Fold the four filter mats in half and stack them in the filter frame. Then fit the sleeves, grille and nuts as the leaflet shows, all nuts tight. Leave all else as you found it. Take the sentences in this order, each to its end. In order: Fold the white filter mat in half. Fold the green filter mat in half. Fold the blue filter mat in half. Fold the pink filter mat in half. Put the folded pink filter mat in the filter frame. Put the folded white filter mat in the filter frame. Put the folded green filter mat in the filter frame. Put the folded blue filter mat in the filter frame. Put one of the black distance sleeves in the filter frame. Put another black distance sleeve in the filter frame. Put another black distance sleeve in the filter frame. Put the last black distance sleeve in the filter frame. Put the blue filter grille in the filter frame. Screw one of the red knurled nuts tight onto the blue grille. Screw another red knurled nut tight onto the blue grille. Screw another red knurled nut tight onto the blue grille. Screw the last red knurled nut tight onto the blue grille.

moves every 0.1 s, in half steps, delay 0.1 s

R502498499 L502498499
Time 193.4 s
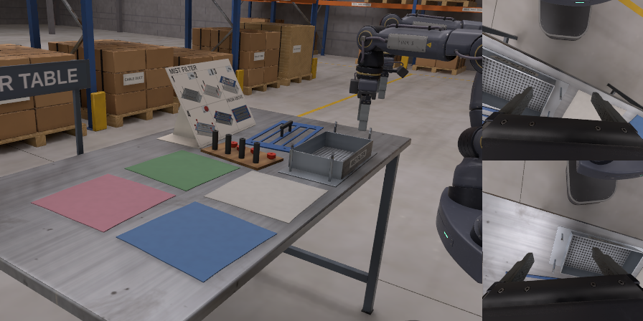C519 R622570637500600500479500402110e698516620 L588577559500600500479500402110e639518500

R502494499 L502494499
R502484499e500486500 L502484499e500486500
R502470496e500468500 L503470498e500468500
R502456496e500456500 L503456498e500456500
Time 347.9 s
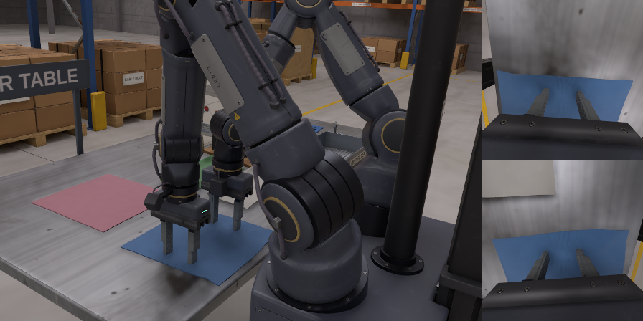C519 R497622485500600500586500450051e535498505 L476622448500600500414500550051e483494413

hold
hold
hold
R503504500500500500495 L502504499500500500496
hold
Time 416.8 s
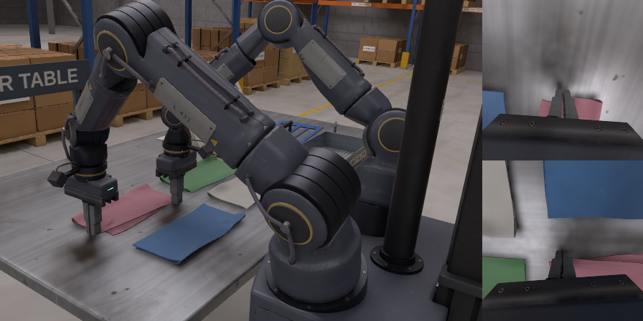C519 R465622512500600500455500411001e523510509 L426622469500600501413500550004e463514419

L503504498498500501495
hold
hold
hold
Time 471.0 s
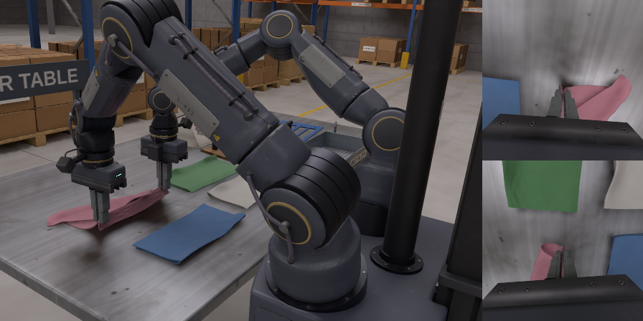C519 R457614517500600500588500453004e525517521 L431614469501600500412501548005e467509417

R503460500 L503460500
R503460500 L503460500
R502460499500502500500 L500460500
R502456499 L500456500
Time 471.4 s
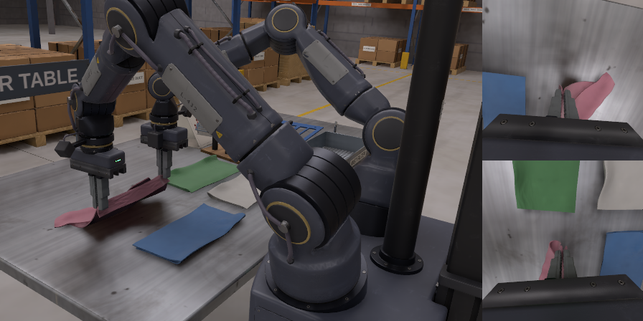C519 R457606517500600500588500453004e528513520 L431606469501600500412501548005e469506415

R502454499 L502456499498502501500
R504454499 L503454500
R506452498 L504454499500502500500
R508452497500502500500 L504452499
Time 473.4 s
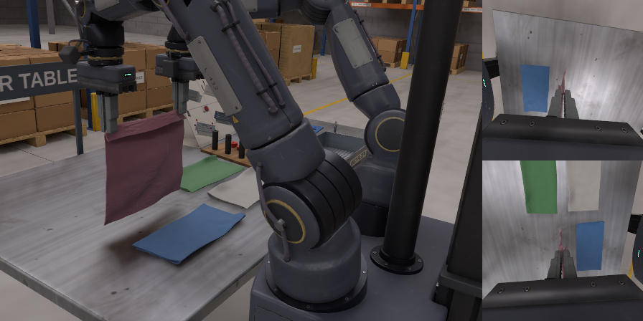C519 R468563511500600500586500448004e546495514 L439563465501600500414501552005e484491402

R526480487 L523480487
R524482486 L524482486
R523482487 L523482487
R521484488 L521484488
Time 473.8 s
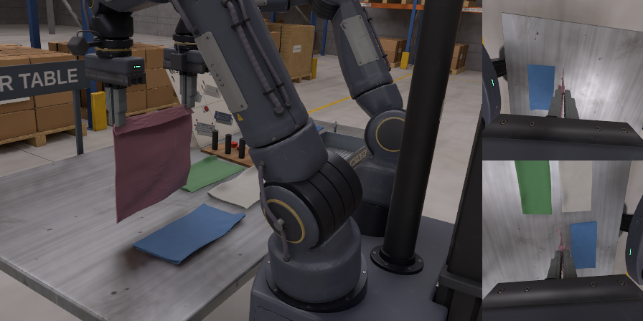C519 R473559509501600500585499448004e550493513 L444559462501600500415501552005e487489398

R520488490500502500500 L518486491
R512492493 L512492493
R506496498
hold
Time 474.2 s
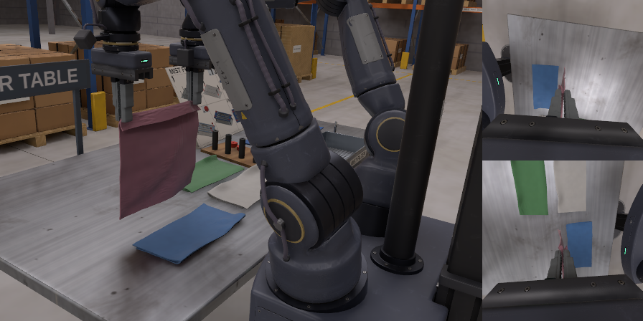C519 R476557507501600500585499448004e554491513 L447557461501600500415501553005e490487396

L502498499
hold
hold
hold
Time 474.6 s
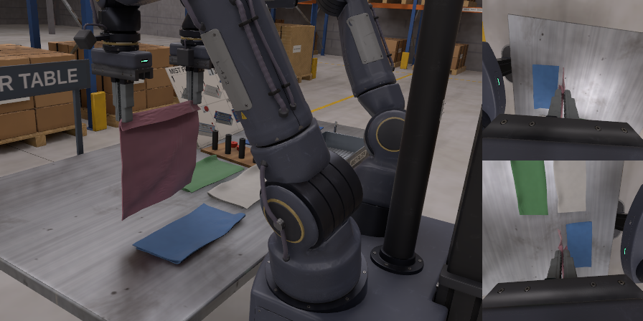C519 R476556507501600500585499448004e554491513 L447557461501600500415501552005e490487396

hold
R502498499501500502500
hold
hold
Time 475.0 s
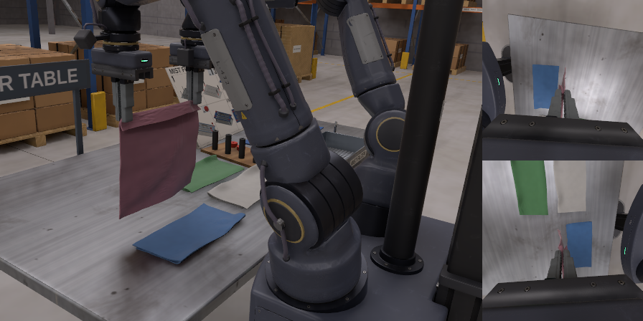C519 R476557507501600500585499448004e554491513 L447556461501600500415501552005e490487396

hold
R503500500
hold
hold
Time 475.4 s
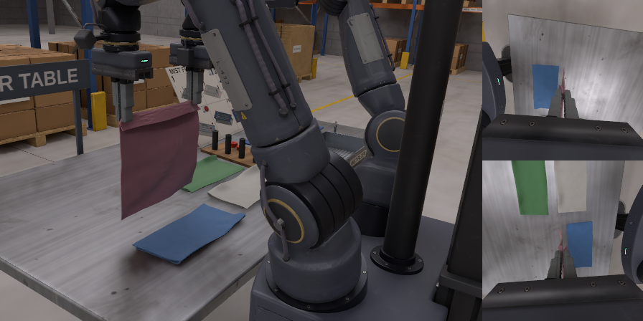C519 R476557507500600500585500448004e554491512 L447556461501600500415501552005e490487396

hold
hold
hold
hold
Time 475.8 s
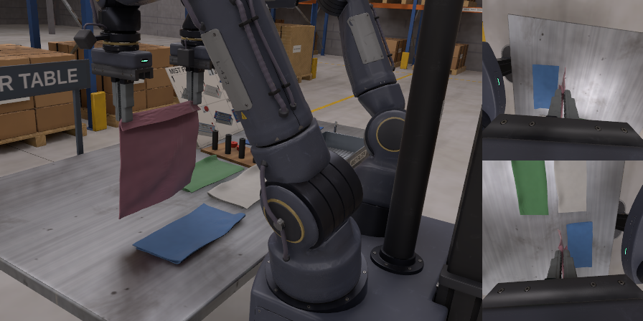C519 R476557507500600500585500448004e554491512 L447556461501600500415501552005e490487396

hold
hold
hold
hold
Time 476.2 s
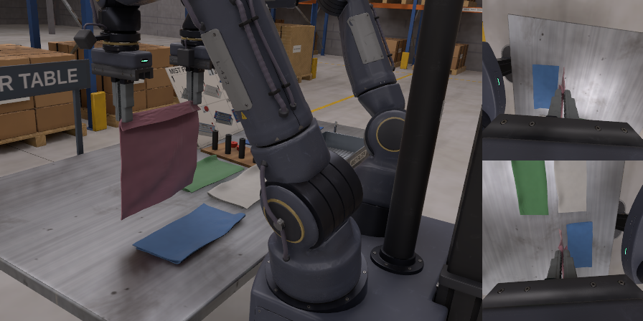C519 R476557507500600500585500448004e554491512 L447556461501600500415501552005e490487396

hold
hold
L502500499
R502506499 L502506499
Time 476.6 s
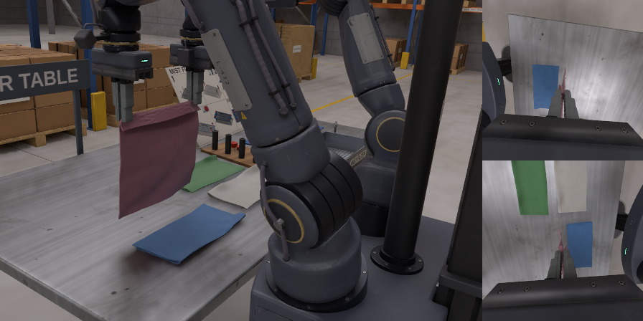C519 R476557507500600500585500448004e554491512 L447556461501600500415501552005e490487396

R503512500 L504512499498500501500
R503518500 L504518499
R503520500 L504520499
R503522500 L503520498
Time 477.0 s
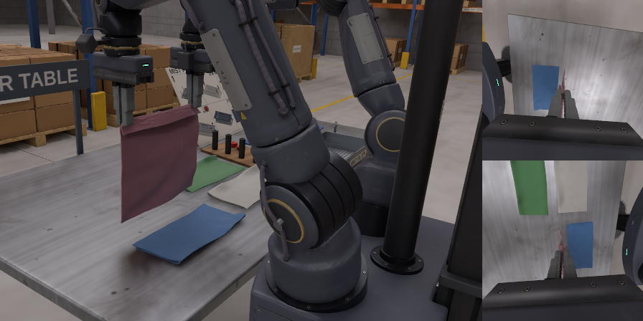C519 R476559507500600500585500448004e554491513 L447559461500600499415501552005e489488396

R503520500 L502520499
R503522500501500502500 L502522499501502502500
R503522500 L502524499
R498522501 L497522502
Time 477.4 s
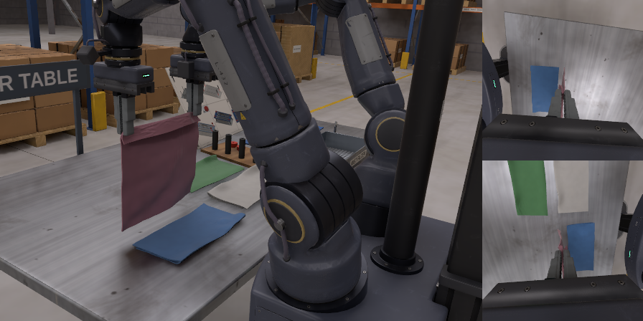C519 R476564507500600500585500448004e553491513 L448564460500600500415500553005e489488396

R492524506 L492524506
R485524510 L485524510
R480520513 L481520512
R478516515 L478516515
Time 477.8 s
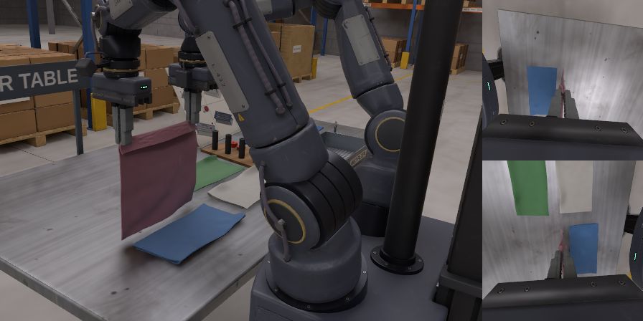C519 R474569508500600501585500448004e551493514 L446569462500600500415500553005e486489398

R477514516 L477512516
R475512517 L474512515
R475512517 L472512517
R474512518 L474512518
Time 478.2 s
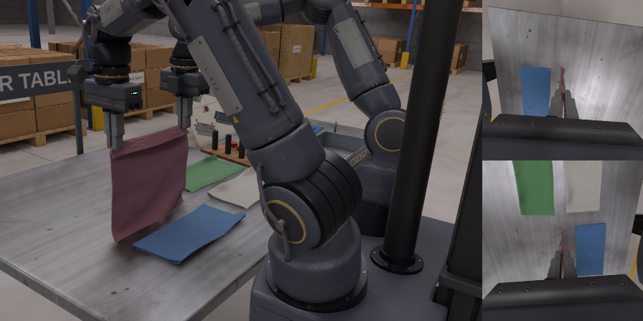C519 R469572512500600500585500448004e545496515 L440572465500600500415500553005e482492403

R474512518 L474514518
R474512518 L474514515
R474514518 L472514517
R475516517 L474516515
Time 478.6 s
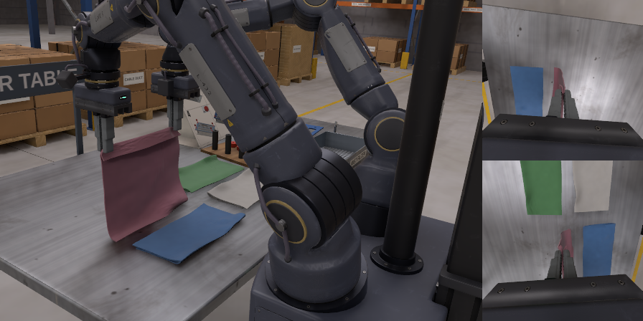C519 R463575516500600500585500448004e540500516 L434575469500600500415500553005e478496407

R475518517 L475518517
R475520517 L477518516
R477520516 L477520516
R478522515 L477522513
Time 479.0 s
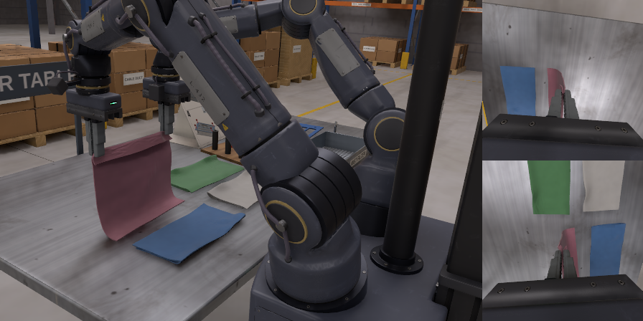C519 R457579519500600500585500448004e534505517 L429579473500600500415500553005e474500412

R480522513 L479522512
R480522513 L480522513
R480522513 L481522512
R481522512 L481522512
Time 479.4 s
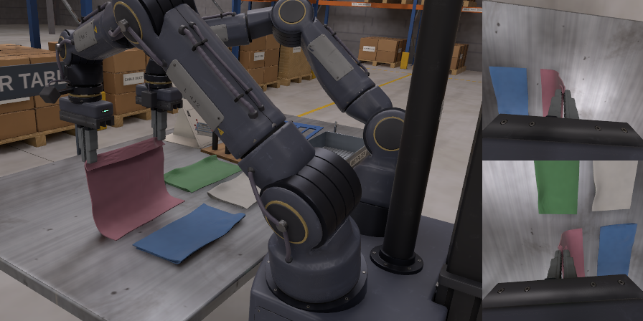C519 R452584522500600501585500448004e529510518 L424584476500600500415500553005e471505416

R483522511 L483522511
R485520510 L485522510
R487522510 L486522508
R489520509 L486520508
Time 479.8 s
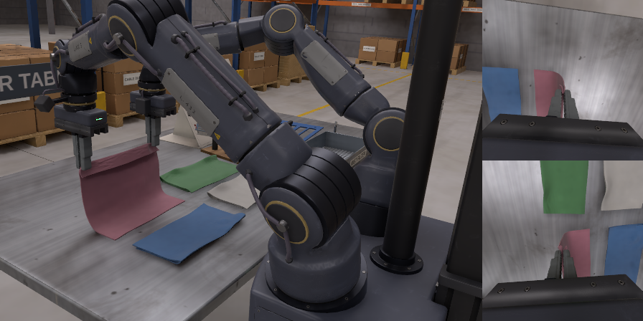C519 R448589525500600501585500448004e525514518 L420589478500600500415500553005e468509420

R487518510 L489518509
R489518509 L489518509
R491518507 L489518506
R492518506 L491516505
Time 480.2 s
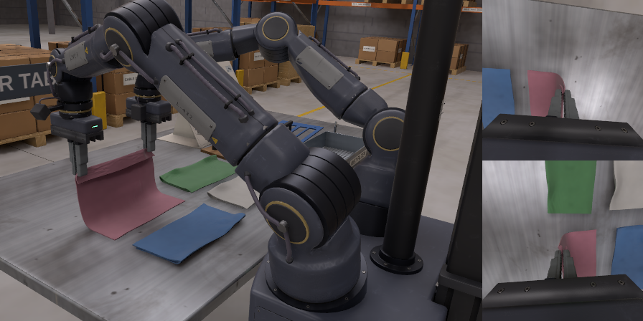C519 R445593527500600500585500448004e522519518 L417594480500600500415500553005e466513422

R492516506 L491516505
R494514505 L494514505
R494512505 L495512504
L498506501
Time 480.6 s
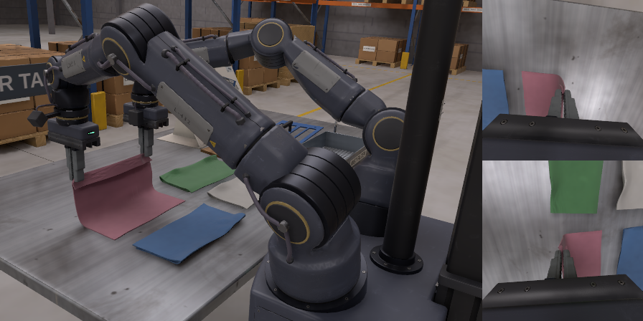C519 R443597528500600500585500448004e520522518 L414597482500600500415500553005e464517424

hold
L502498499
hold
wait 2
R505504496 L505502496500498500500
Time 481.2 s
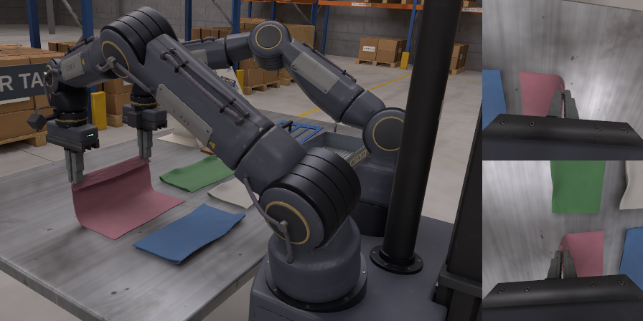C519 R442598529500600501585501448004e519523518 L414598482500600500415500553005e464517425

R508508494 L508506494
R509512493 L511510491500498500500
R511512491 L514512489500498500500
R513514490499498498500 L514514489
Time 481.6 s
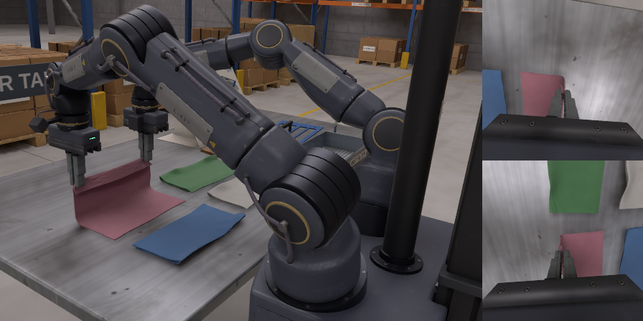C519 R443600528500600501585501448004e520522519 L415600481500600500414500552005e464517424

R516512488 L517514489500498500500
R519514488 L519512488
R520512490 L521512488500498500500
R521514488500498500500 L523514487
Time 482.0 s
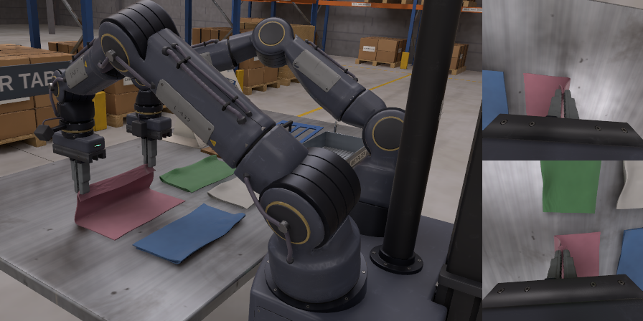C519 R446603525500600500586500449004e521521519 L418603479500600500414500551005e464515422

R523514487 L524514486498498501500
R523514487 L524512486
R524516489 L526514487
R521518488 L523516487
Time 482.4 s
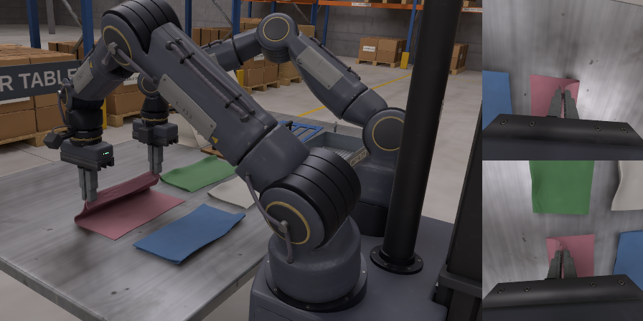C519 R451607523500600500586500450004e523519520 L423606476500600499413500550005e466512421

R521518488 L523518487
R521518488 L521518488
R520518490 L521518488
R518520491 L519520488
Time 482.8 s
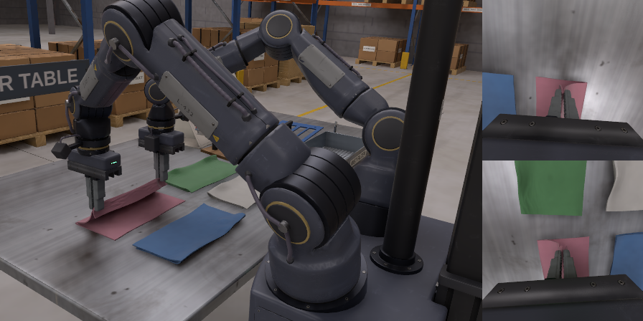C519 R455611521500600500586500450004e525517521 L427611474500600499413500550005e466511419

R515520490 L517520489
R514518492 L514520492
R512518493 L512518493
R512516496 L511518494
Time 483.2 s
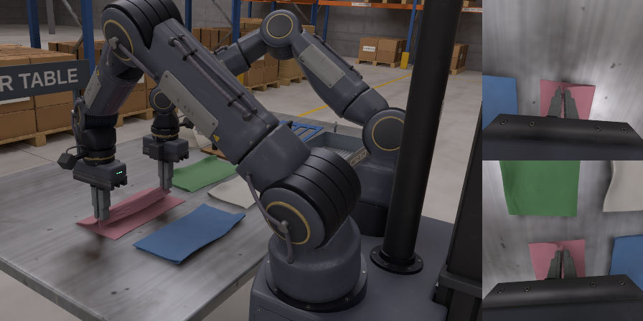C519 R458615519501600500586500449004e525517521 L430615472500600499413500550005e466510419

R509516495 L509516495
R508514497 L508516497
R505512496 L505514496
R504508499 L505508496
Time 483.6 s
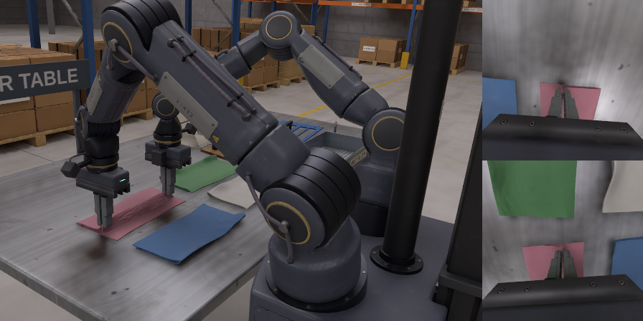C519 R459619518501600500586500450004e525517521 L432619471500600499413500550005e466511419

R503502498
hold
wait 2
R503500500500498503500 L502500499
R503502500 L502504499503500500500
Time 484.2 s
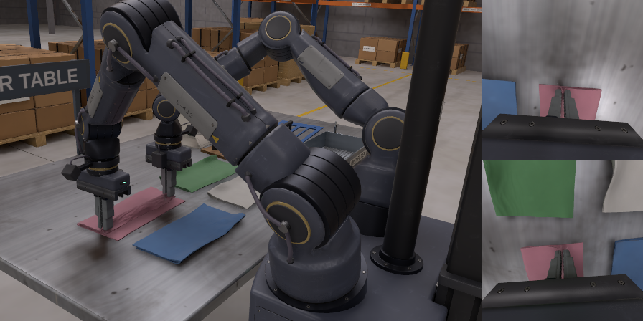C519 R459620518501600500586500450004e525518521 L432620471500600499413500550005e466512420

R503504500 L503506500
R503504498 L502504499
hold
R503500500
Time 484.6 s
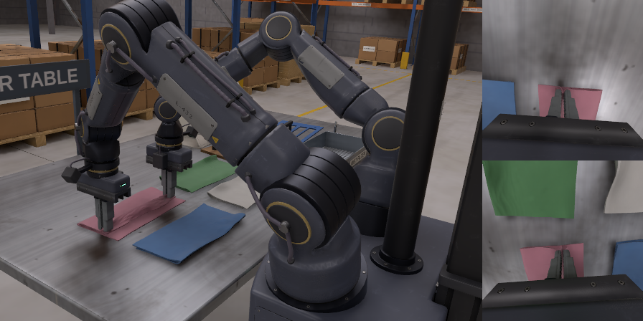C519 R459620518499600500587500450004e525518522 L432621471500600500413500550005e465512419

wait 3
R502500499 L502500499
hold
hold
R502498499500498500510 L502500499500500500504
R504498499500498500505 L504500499
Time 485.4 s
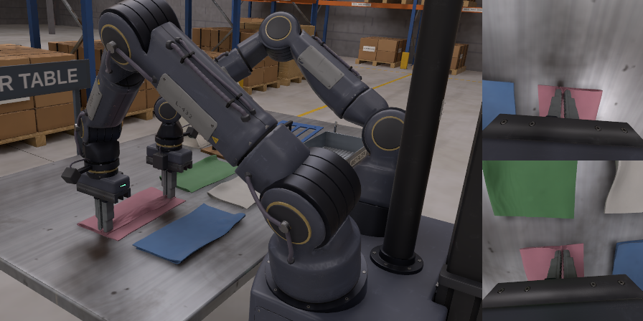C519 R459621518499600500587500450004e525518522 L432621471500600500413500550005e465512419

R506500498500500500508 L506498498500500500507
R506500498 L508498497
R505498496 L505500496500500500504
R505498496500500500508 L505500496
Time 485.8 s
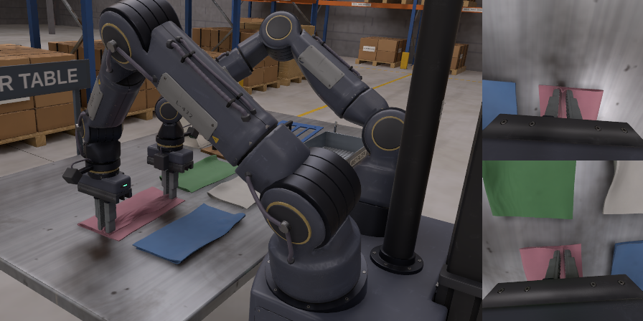C519 R460621518500600500587500451008e525518522 L433621470500600500413500550016e465512419

R506500495500500500512 L506500498500500500504
R508500497 L506500498
R506500498500500500504 L506500498500500500504
R506498498 L508498497
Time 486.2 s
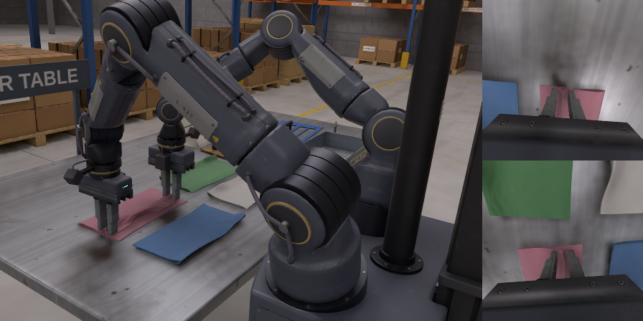C519 R461621517500600500587500451024e526517522 L434621470500600500413500550023e466511419

R505500496500500500504 L508500497500500500505
R506500495
R506500498501500502504 L505500496500500500504
R506498498 L506498495
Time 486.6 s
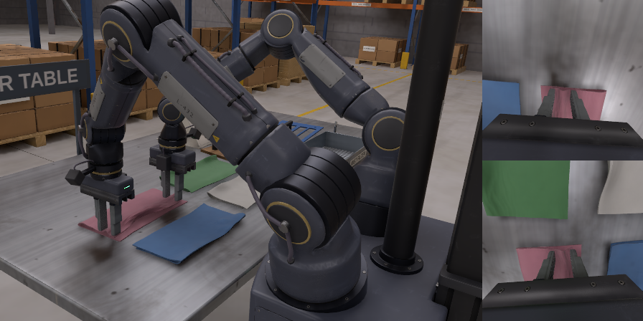C519 R462621517500600500587500451031e526517522 L435621470500600500413500550032e466511419

R506498498500500500505 L506500495500500500504
R508500497 L506500498
R506500498500500500504 L506500498500500500504
R505500496 L506498498
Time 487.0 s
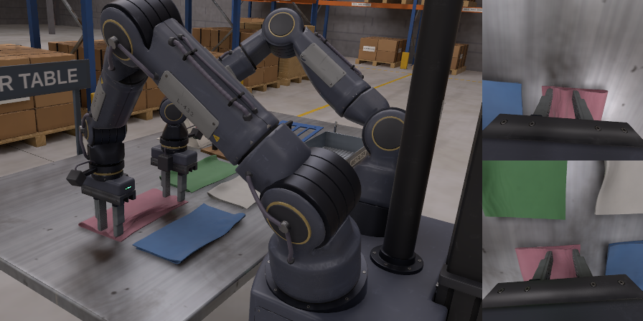C519 R463621516499600500587500451040e526516521 L435621469500600500413500550040e466510418

R505498496 L505500496
hold
R504500499 L503500498
hold
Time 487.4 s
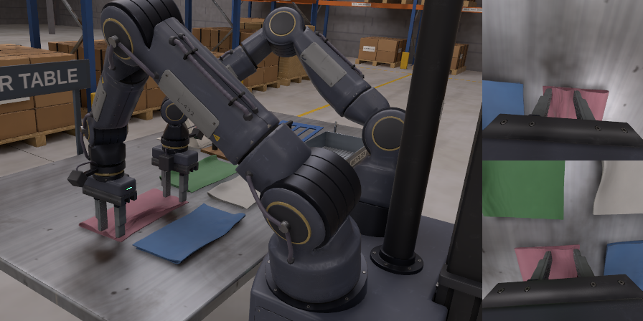C519 R463621516499600500587501451040e527515521 L436621469500600500413500550040e466510418

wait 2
R502484499 L503484500
R499470498499500498506 L503468500498500501505
R495456497 L502454503
R492450496500500500512 L500450510500500500512
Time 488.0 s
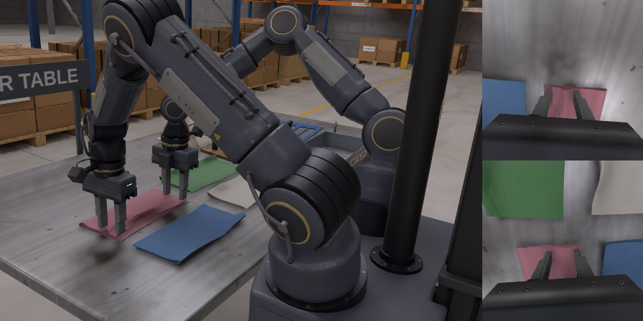C519 R463618516500600500587500451040e528514521 L436618469500600500413500550040e467508417

R482448494 L498450520
R473452491502502499504 L494452528500500500516
R469462489 L492460532
R471470490500500500500 L494470531
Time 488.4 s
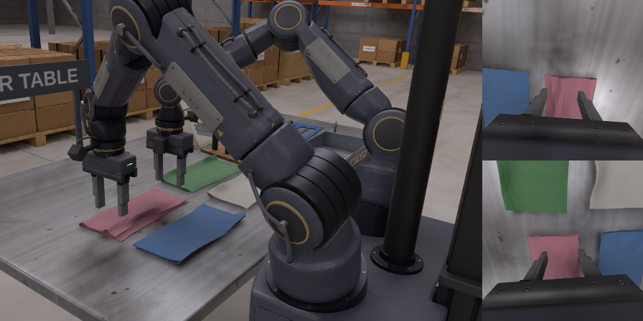C519 R459608515500600500587500450056e528512519 L435608472500600500413500550056e470506417

R485484494 L498484517
L501492507
hold
hold
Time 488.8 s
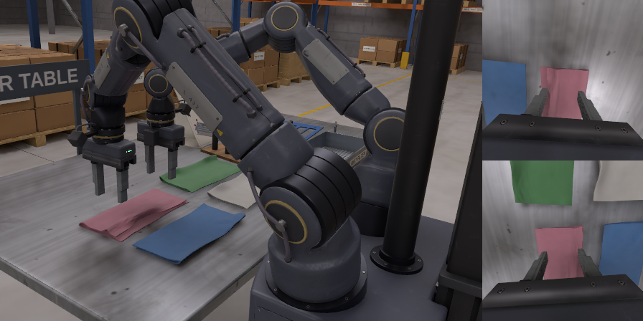C519 R455604513500600500587500450056e526512517 L434604477500600500413500550056e470506419

R489502509498500497497 L489502506499498498497
R477506516496500495493 L477506513496498495500
R466512522495500491500 L468514520495500491500
R465516523495498491488 L466518522495500491500
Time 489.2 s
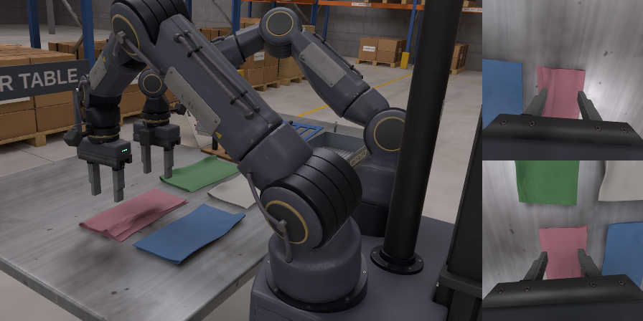C519 R452605516503600498587497450050e524516518 L431605478502600498413503549055e469509421

R466522522495498491500 L466522522495498491491
R469526519495500494495 L469524519497498492486
R477528516496500495500 L477528516496500495500
R486530511498500497500 L483532511498500497500
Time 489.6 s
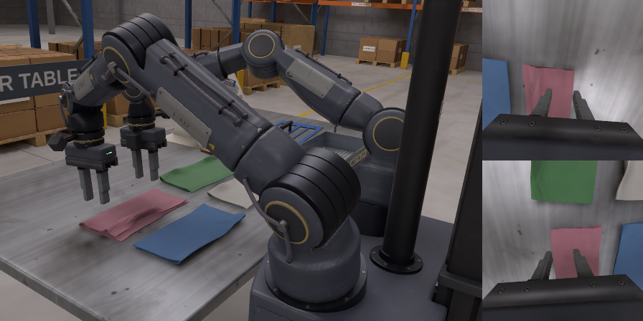C519 R445610520509599494587489451039e515528517 L424610483509599495413510548039e463520427

R492534506 L492534506
R498534501 L498532501
R502532499 L502530499
R503526500 L502526499
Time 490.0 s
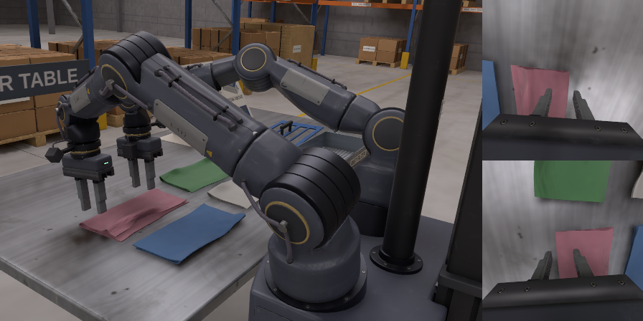C519 R443617521510599494587488451039e512535517 L422617484510599494413512548039e461527431

R503516500 L502516499
hold
hold
hold
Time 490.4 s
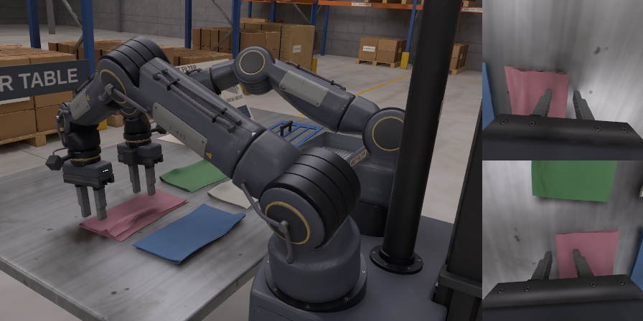C519 R443621521510599494587488451039e511537517 L422621484510599494413512548039e460528432

R503500498502498499497 L503500500500502500497
R503502498502498499495 L504504499500502500495
R505504496 L505506496
R505504496 L505504496
L503502498
